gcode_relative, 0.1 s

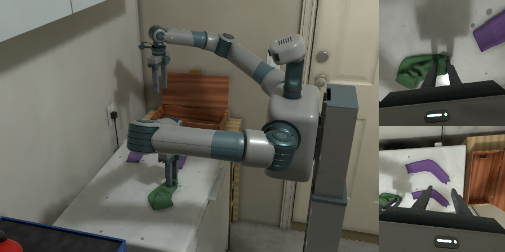R 677 -301 1135, 0 0 -100, -19 -98 0, 62. L 506 62 864, 2 7 -100, -26 -96 -7, 29. Base. Camera 4 1402 1854, 27 -85 -45, -96 -29 -2

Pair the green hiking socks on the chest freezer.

T1 G91 G1 X0.0 Y0.4 Z0.1
T2 G91 G1 X0.1 Y0.6 Z-0.2 A0.0 B-0.1 C-0.1 S20.4
